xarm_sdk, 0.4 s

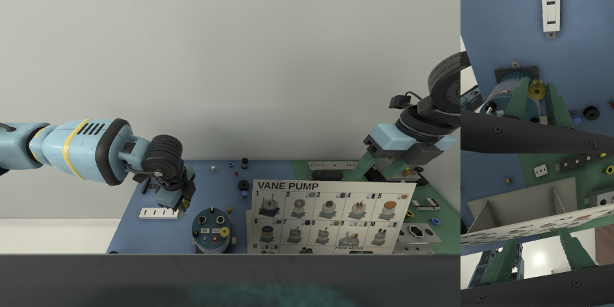R 325 -330 321, 0 0 -100, -1 -100 0, 60. L 330 137 163, 1 -1 -100, 95 -30 1, 24. Base. Head 0 46. Camera 92 0 623, 70 0 -72, 0 -100 0
right.set_servo_cartesian([324.5, -330.4, 321.0, -179.9, 0.2, -0.7])
right.set_gripper_position(466)
left.set_servo_cartesian([329.8, 137.0, 163.1, 179.2, 0.2, 72.7])
left.set_gripper_position(186)
base.move(0.0, 0.0, 0.0)
head.move(0.0, 45.9)

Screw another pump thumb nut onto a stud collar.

right.set_servo_cartesian([324.4, -330.3, 321.2, -179.9, 0.2, -0.7])
left.set_servo_cartesian([295.6, 120.4, 183.0, 179.6, 0.3, 90.2])
left.set_gripper_position(3)
base.move(0.1, -0.1, 0.0)
